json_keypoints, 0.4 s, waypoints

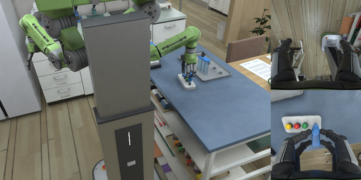R 70 -455 103, -1 0 -100, -99 17 1, 20, tips 18 -18 146, 18 17 147, -18 19 146, -18 -20 146. L 390 358 187, 0 0 -100, 0 -100 0, 126, tips 18 74 147, 18 -74 147, -18 -74 147, -18 74 147. Base. Camera -940 191 841, 77 -24 -59, -32 -95 -4
{"right": {"points": [70.5, -455.2, 223.0, 89.0, -458.6, 102.8, 50.1, -451.9, 103.1], "thumb": [18.4, -18.1, 146.2], "index": [18.4, 17.5, 146.7], "middle": [-18.4, 19.4, 146.4], "ring": [-18.4, -19.8, 146.4]}, "left": {"points": [390.3, 358.0, 307.1, 390.1, 285.0, 187.1, 390.1, 431.1, 187.1], "thumb": [18.4, 74.0, 146.6], "index": [18.4, -74.1, 146.5], "middle": [-18.4, -74.1, 146.5], "ring": [-18.4, 74.1, 146.5]}, "base": [0.0, 0.0, 0.000]}

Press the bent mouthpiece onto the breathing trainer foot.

{"right": {"points": [69.7, -454.5, 207.1, 80.7, -457.0, 87.1, 58.5, -453.3, 87.1], "thumb": [18.4, 14.1, 128.2], "index": [18.4, -27.1, 116.4], "middle": [-18.4, -25.9, 117.4], "ring": [-18.4, 25.5, 117.3]}, "left": {"points": [390.0, 358.2, 307.1, 389.9, 285.2, 187.1, 390.0, 431.3, 187.1]}, "base": [0.1, 0.0, 0.000]}
